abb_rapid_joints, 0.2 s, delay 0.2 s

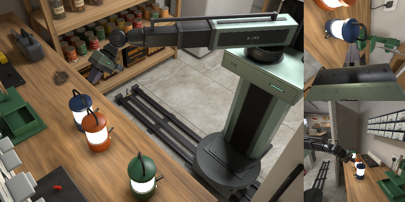R joints 37 103 103 37 -52 -141, 678 -357 1109, 77 2 -63, 63 1 77, 0. Torso joints 754. Camera 1003 357 1751, -46 -52 -72, -75 67 -1
MoveAbsJ [36.6,102.8,102.8,37.0,-52.5,-140.9], vmax, fine, tool0;
g_MoveTo 0.0;
Set_torso [754.4];

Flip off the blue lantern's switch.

MoveAbsJ [36.7,101.7,101.7,38.3,-51.8,-141.8], vmax, fine, tool0;
g_MoveTo 0.2;
Set_torso [706.4];
